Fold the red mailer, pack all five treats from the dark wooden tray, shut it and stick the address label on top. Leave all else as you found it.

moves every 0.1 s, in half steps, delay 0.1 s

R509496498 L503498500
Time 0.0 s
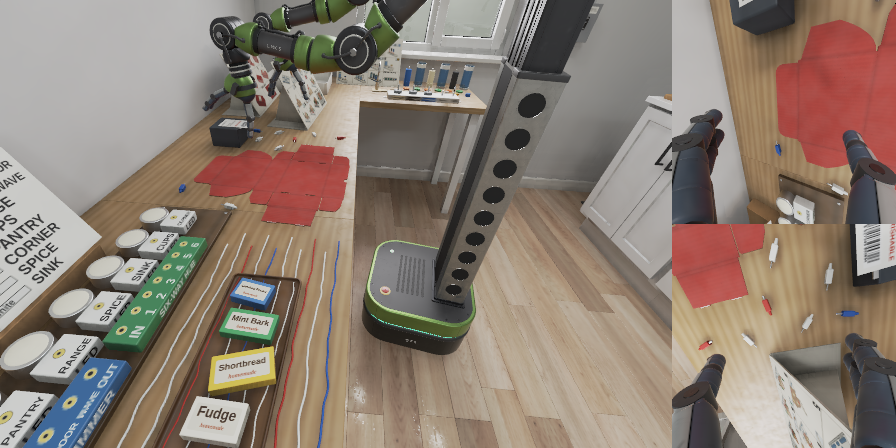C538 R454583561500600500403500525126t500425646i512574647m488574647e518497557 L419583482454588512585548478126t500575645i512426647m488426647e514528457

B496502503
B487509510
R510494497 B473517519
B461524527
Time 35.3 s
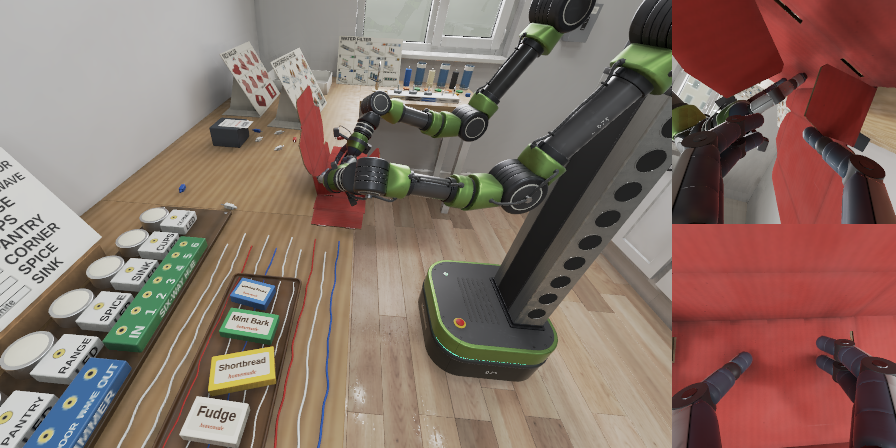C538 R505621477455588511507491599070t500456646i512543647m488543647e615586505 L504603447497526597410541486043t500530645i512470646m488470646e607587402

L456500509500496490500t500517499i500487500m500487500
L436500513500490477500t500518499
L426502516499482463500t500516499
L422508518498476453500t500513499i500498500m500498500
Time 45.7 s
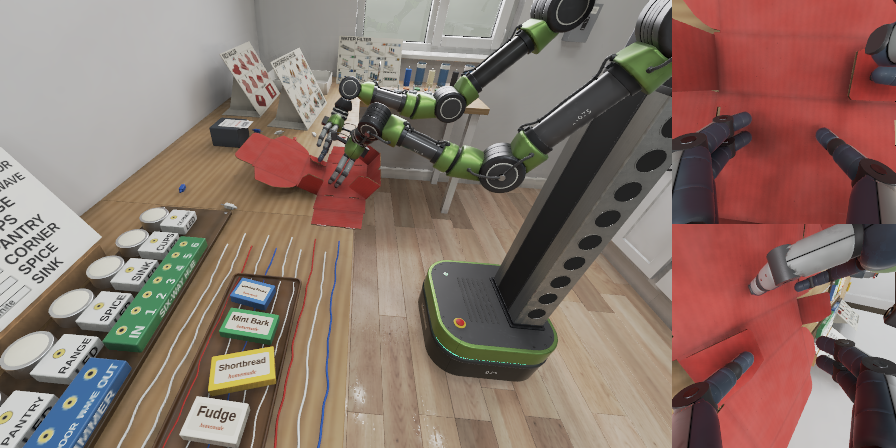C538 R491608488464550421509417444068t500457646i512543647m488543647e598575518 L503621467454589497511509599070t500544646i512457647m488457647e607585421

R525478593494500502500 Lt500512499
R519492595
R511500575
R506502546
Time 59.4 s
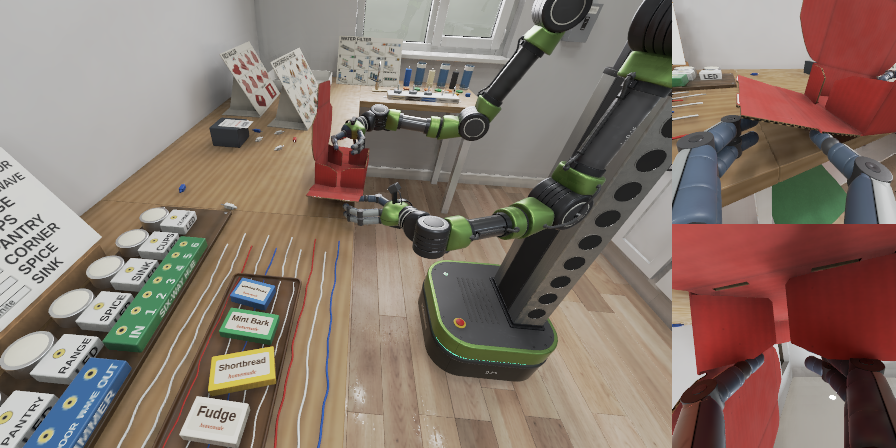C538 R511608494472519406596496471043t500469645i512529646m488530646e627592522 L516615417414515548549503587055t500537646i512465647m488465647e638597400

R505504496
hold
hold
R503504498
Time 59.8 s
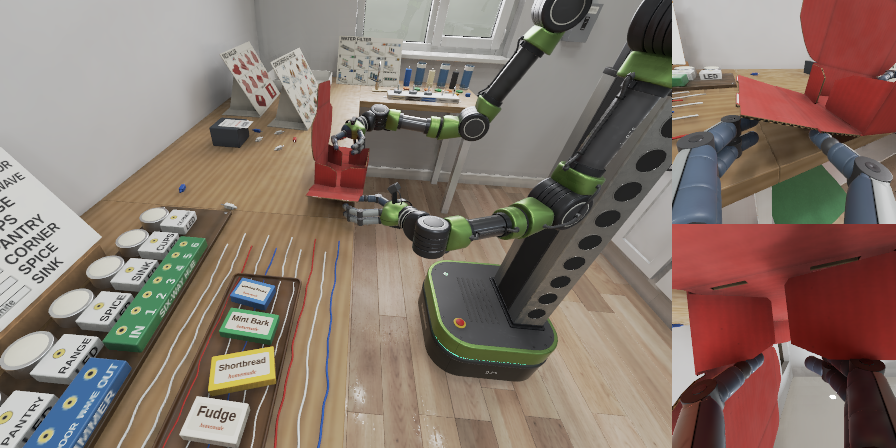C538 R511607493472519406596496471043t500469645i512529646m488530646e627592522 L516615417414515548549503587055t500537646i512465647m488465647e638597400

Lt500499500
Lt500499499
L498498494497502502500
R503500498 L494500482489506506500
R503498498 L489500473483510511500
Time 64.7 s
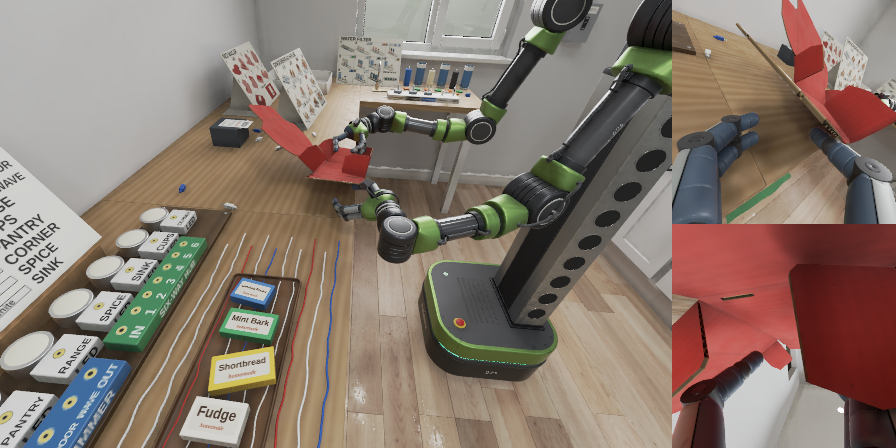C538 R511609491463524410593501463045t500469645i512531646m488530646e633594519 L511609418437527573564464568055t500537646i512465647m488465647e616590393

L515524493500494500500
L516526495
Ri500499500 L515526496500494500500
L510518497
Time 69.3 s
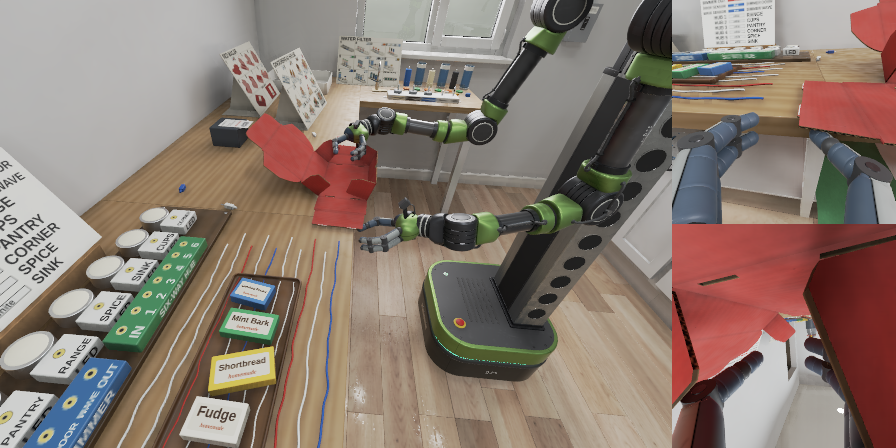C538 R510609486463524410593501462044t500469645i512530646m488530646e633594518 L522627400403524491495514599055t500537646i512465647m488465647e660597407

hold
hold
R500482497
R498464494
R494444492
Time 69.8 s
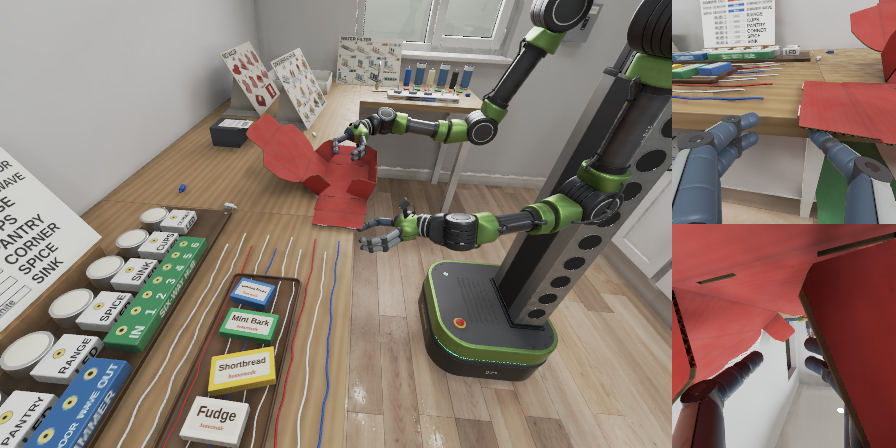C538 R511608486463524410593501463044t500469645i512530646m488530646e633594518 L522627400403524491495514599055t500537646i512465647m488465647e660597407

R491432495
R489426496
R489428496500502497500
R497442490497512477500
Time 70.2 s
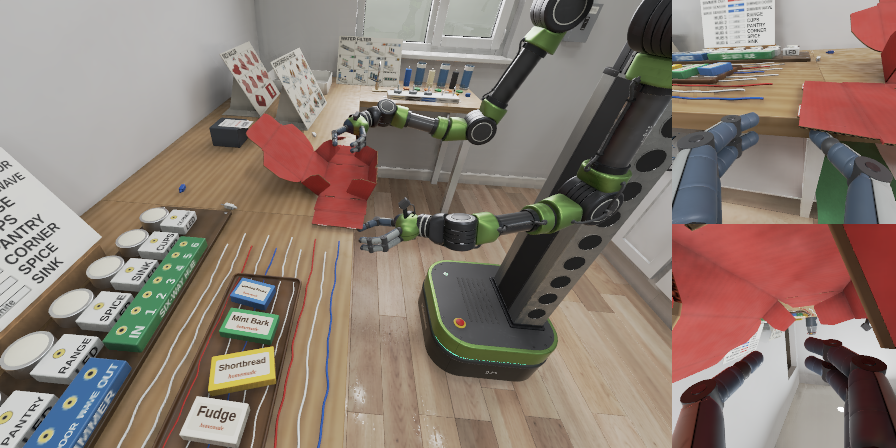C538 R509600485463524410593501462044t500469645i512530646m488530646e632593518 L522627400403524491495514599055t500537646i512465647m488465647e660597407

R505460481497526454500
R512474473495540433500
R513480472493552421500
R509486475492558417500
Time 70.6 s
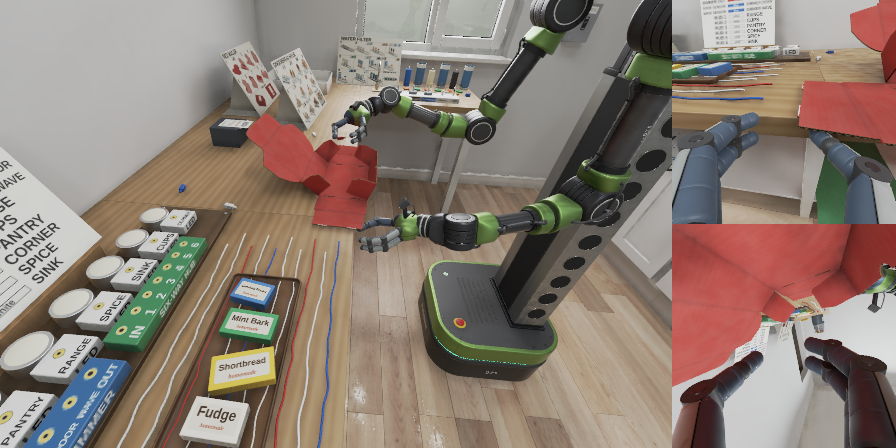C538 R510593482460532414586480452044t500469645i512530646m488530646e630593516 L522627400403524491495514599055t500537646i512465647m488465647e660597407

R504492479491564415500
R498500481491566415500
R492508481491568418500
R489516480491570421500
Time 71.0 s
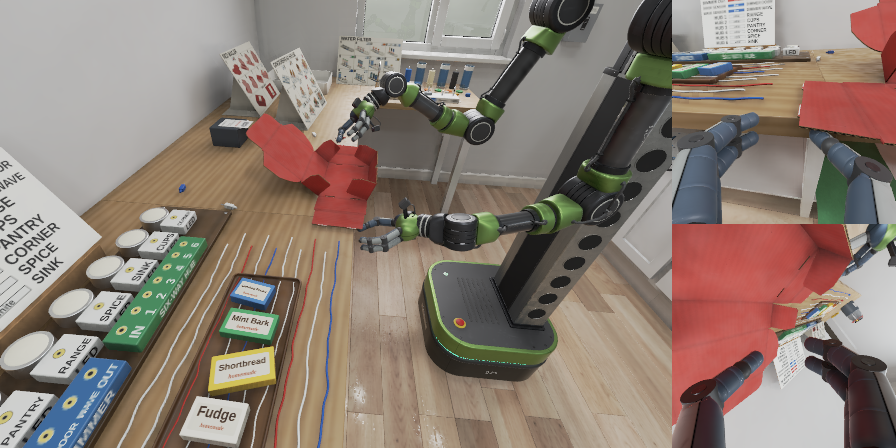C538 R510592479453546425555449434044t500469645i512530646m488530646e625591513 L522627400403524491495514599055t500537646i512465647m488465647e660597407

R485528481490572423500
R486546483490570426500
R486568483491564433500
R493594485493548449500
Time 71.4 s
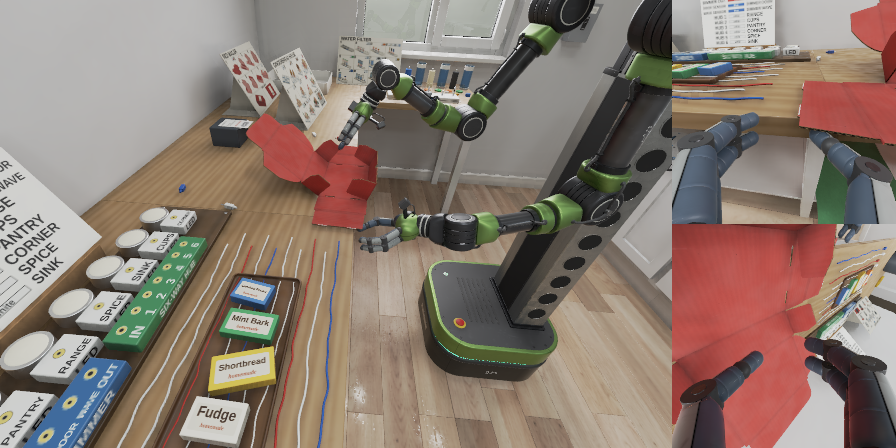C538 R507598476450564442498432427044t500469645i512530646m488530646e611584507 L522627400403524491495514599055t500537646i512465647m488465647e660597407

R500612487 L501498502
R504602492
R506578495
R503552498
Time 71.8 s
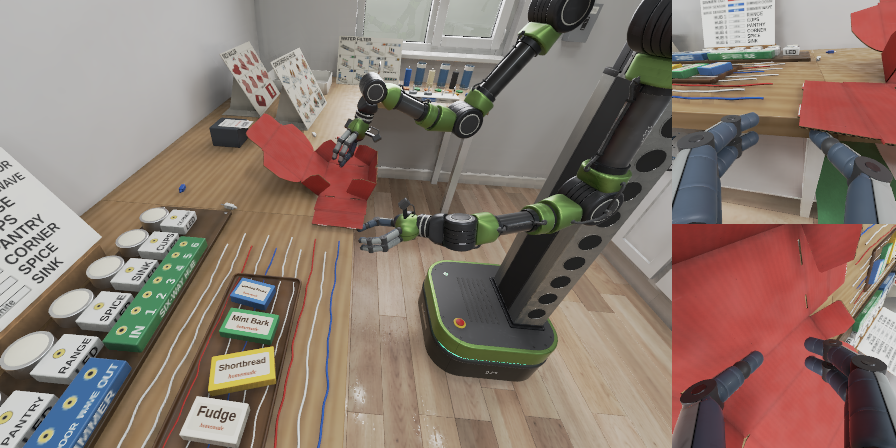C538 R507613474453572448474433430044t500469645i512530646m488530646e611584506 L522627400403524491495514599055t500537646i512465647m488465647e661597407

R503536500
R503524500
hold
Rt500495501
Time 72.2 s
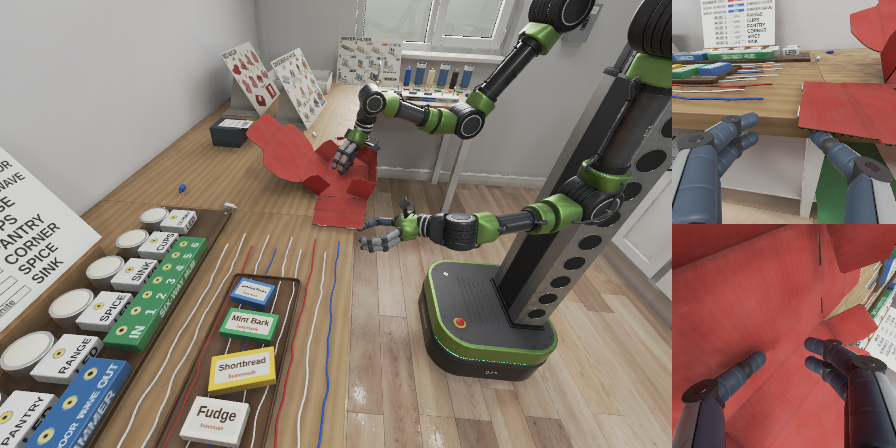C538 R507618474453572449474433430040t500473644i512530646m488530646e612584506 L523627400403524491495514599055t500537646i512465647m488465647e660597407

Rt500493502
R502510496t500491503
Rt500489503
Rt500488503 L503498500t500502500i500497500m500498500
Rt500487503 L524490501488516497500t500507500i500492500m500492500
Rt500486503 L552478502470534491500
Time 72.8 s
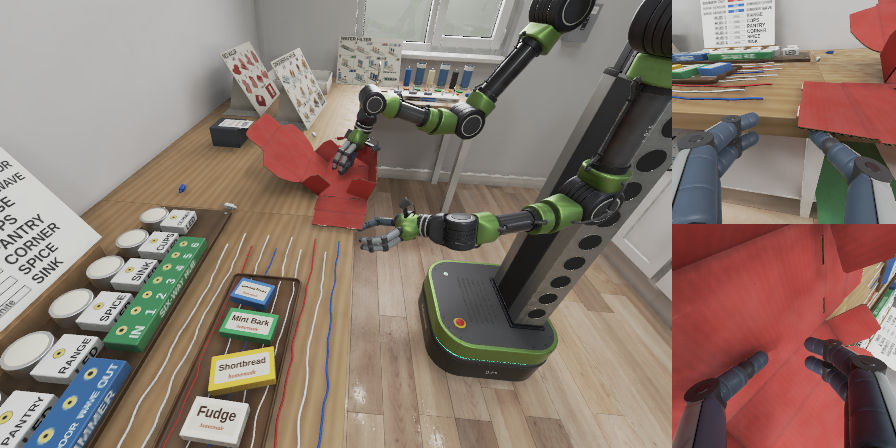C538 R507618474453572449474433430039t500474644i512530646m488530646e612584506 L523627400403524491495514599055t500537646i512465647m488465647e660597407

Rt500485503 L552456507452554487500
Rt500484503 L533440512439568487500
Rt500483503 L502430519433576492500
L483432524429580500500
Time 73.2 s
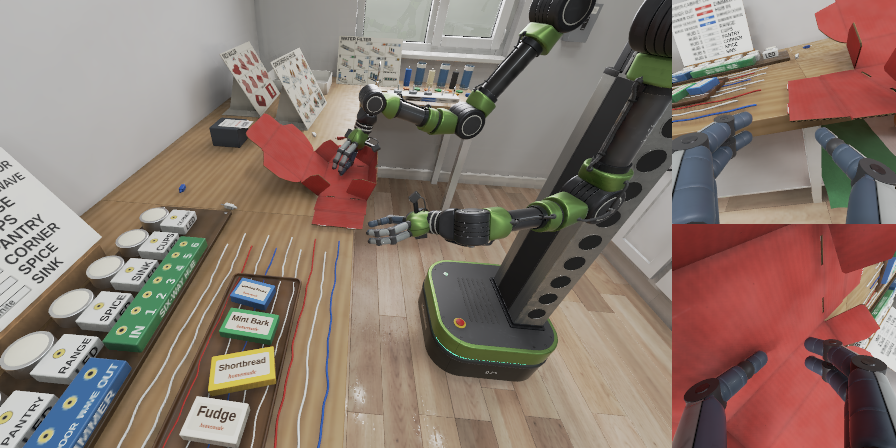C538 R507618474453572449474433430040t500473645i512530646m488530646e611584506 L529622402404528508517532593069t500543646i512457647m488457647e661597408

Rt500482502 L471444528430582512500
Rt500481502 L463456534433582522500
L457468539437584530500
Rt500480502 L454472542439584533500
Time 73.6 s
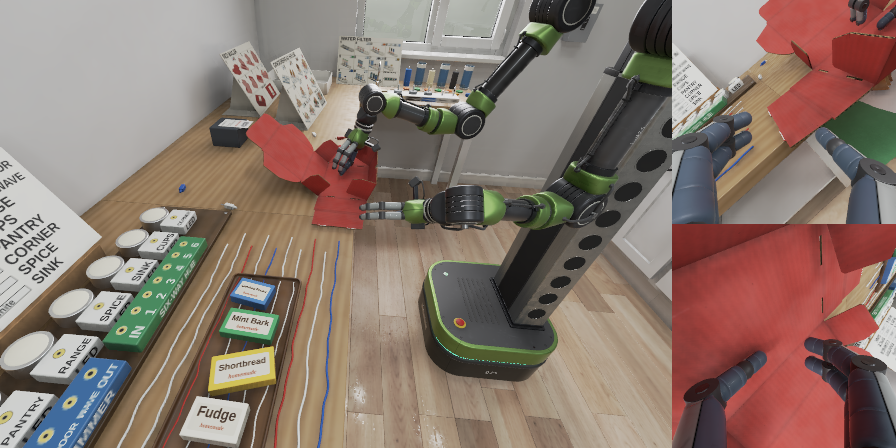C538 R507618474453572449474433430041t500472645i512530646m488530646e611584506 L526613406412533535548563561069t500544646i512457647m488457647e647598403

Rt500480502 L452474543441586534500
Rt500479502 L452474546442586536500
Rt500479502 L452474546442586536500
Rt500478502 L452474546442586536500
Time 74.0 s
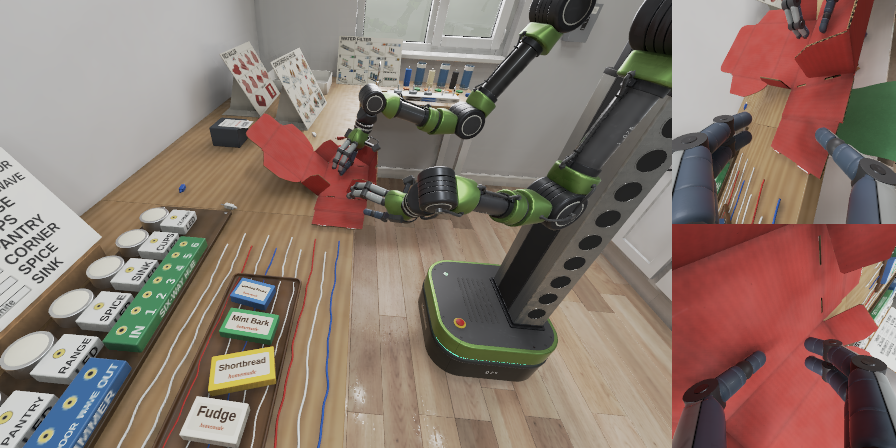C538 R507618474453572449474433430042t500471645i512530646m488530646e611584506 L519609413428534561551585514069t500544646i512457647m488457647e631595399

Rt500478502 L450474547442586536500
Rt500477502 L447476549443584538500
L429482559451582539500
L407494569464578541500
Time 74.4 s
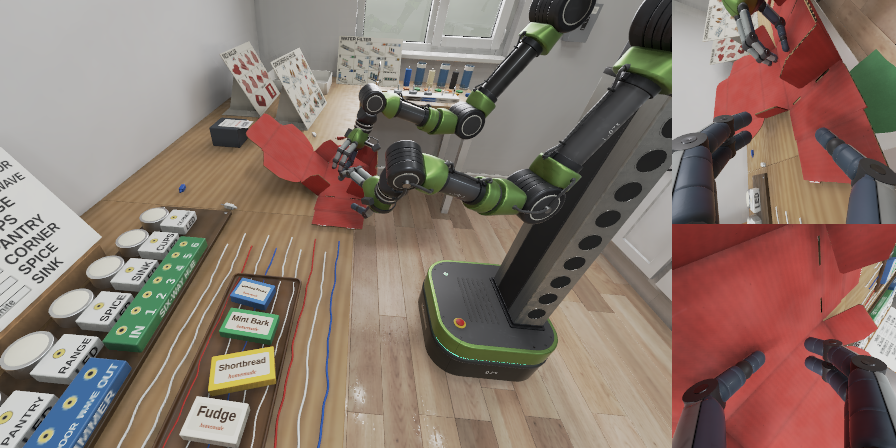C538 R507617474453572449474433430042t500471645i512530646m488530646e611584506 L512606421453543577530590468069t500544646i512457647m488457647e614590398

Rt500477501 L384504579475574543500
Rt500476501 L375512587484568541500
L411500584493550533500
Rt500476501 L464484580499528521500
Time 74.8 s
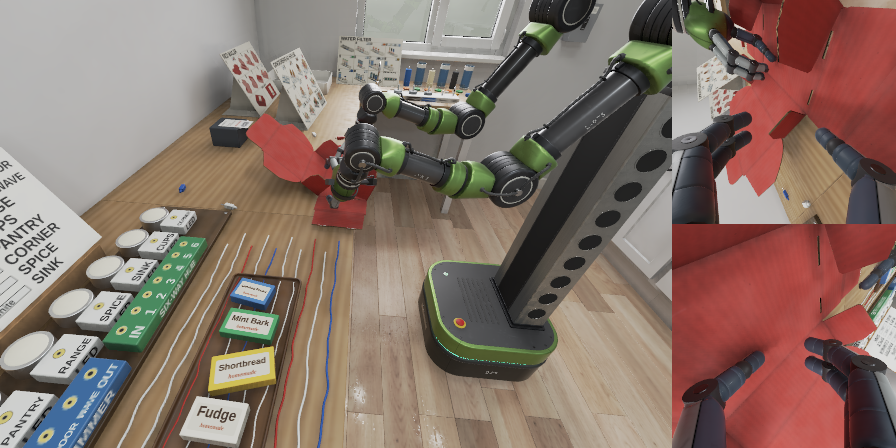C538 R507617474453572449474433430043t500470645i512530646m488530646e611584505 L497606432476548584493585449069t500544646i512457647m488457647e596580400

L502476580
Rt500475501 L518476583
L508490588498500501500
L494508589497500500500
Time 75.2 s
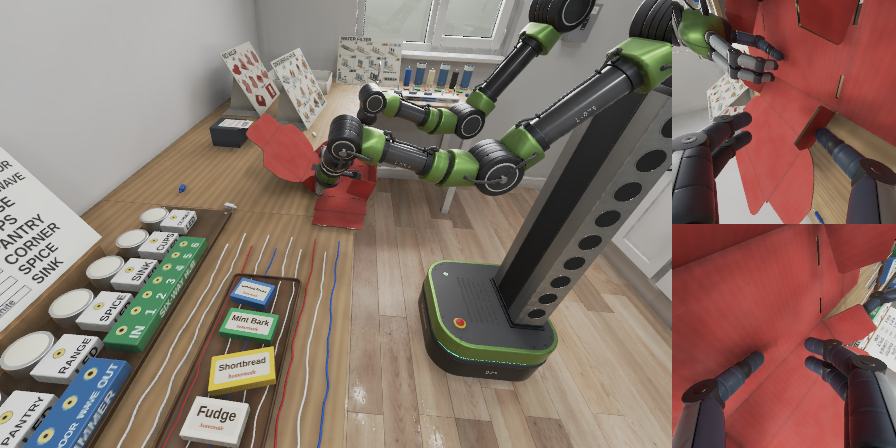C538 R507617473453572449474433430044t500469645i512530646m488530646e611584505 L493603445482547586479584450070t500544646i512457647m488457647e592577406

Rt500475501 L482530583494500499500
L474544574
L478542553496500498500
hold
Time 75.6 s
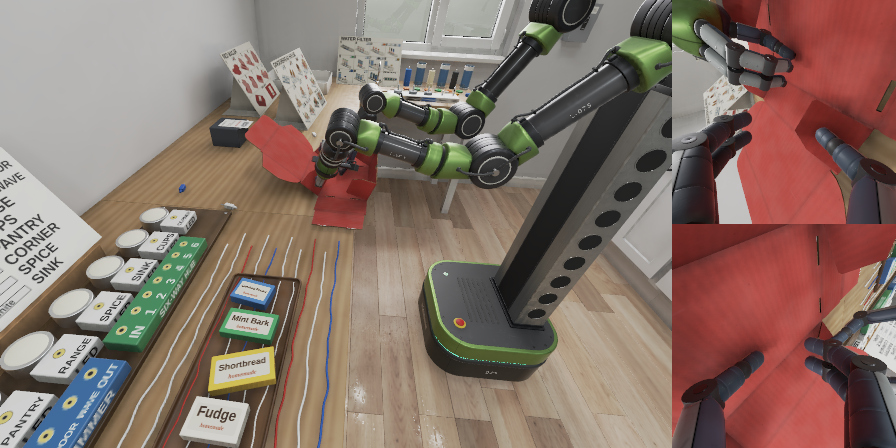C538 R507617473453572449474433430044t500469645i512530646m488530646e611584505 L491606457482549585479583448070t500544646i512457647m488457647e590575410

hold
Rt500474500 L498504504
L507484487501500502500t500501500
L519464467
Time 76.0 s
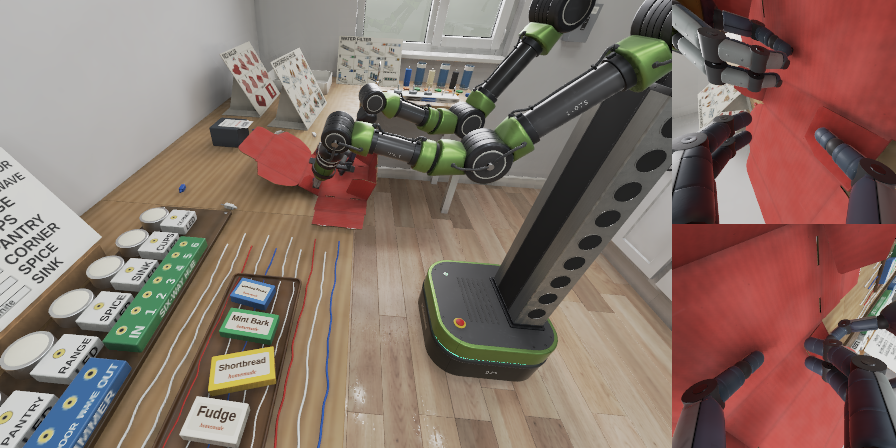C538 R507617473453572449474433430044t500469645i512530646m488530646e611584505 L489609460483550585479582447069t500543646i512457647m488457647e588573412

L525454442504500502500
Rt500474501 L525458422506500501500t500502500
L515474409
L504492402506502501500t500501500
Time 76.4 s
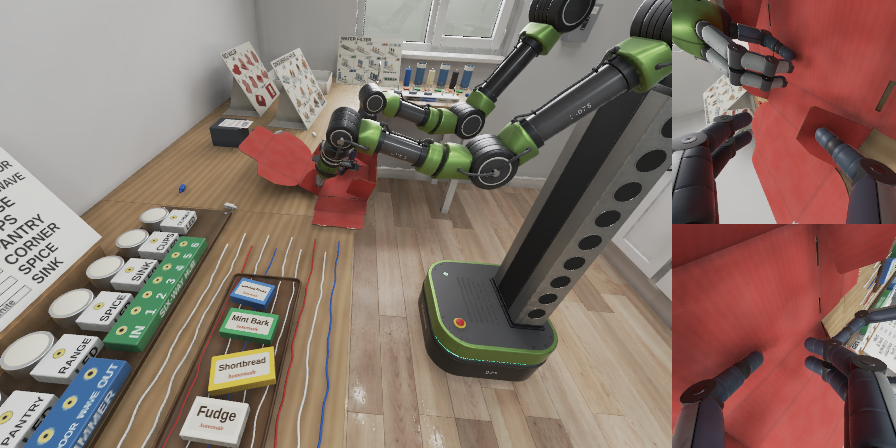C538 R507617473453572449474433430044t500469645i512530646m488530646e611584505 L493603451482548586479583449070t500544646i512457647m488457647e592577407

L497500423t500499500
Rt500474501 L497502451t500499500
L498500478
hold
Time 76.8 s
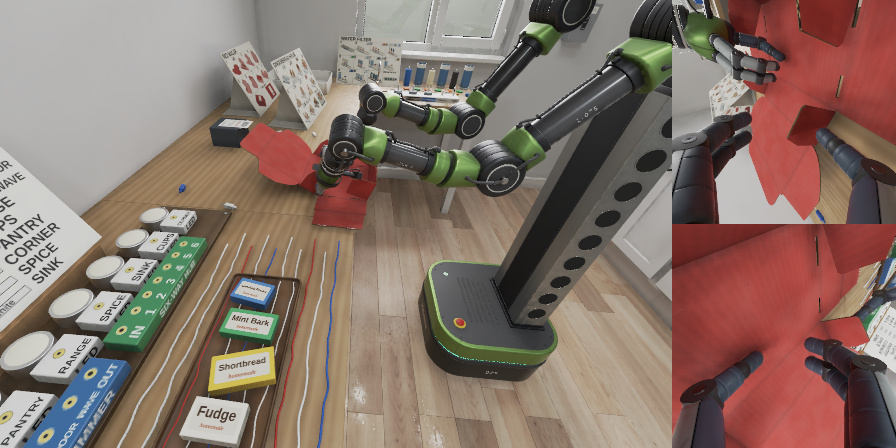C538 R507617473453572449474433430044t500468645i512530646m488530646e611584505 L493602441482546587478584451070t500544646i512457647m488457647e591576403

hold
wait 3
L500502503
L498502504
hold
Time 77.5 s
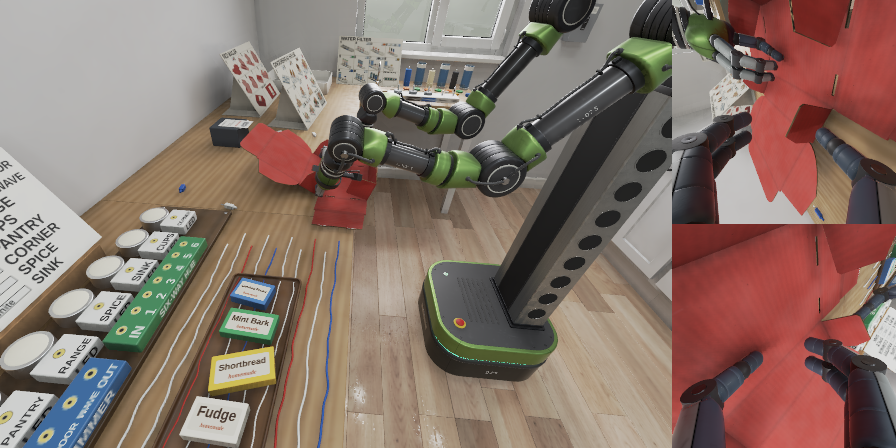C538 R507617473453572449474433430045t500468645i512530646m488530646e611584505 L493602439482546587478584451070t500544646i512457647m488457647e591576403

hold
hold
L524498476503472485500t500498500i500502500m500502500
L547494450506444469500t500495500i500505500m500505500
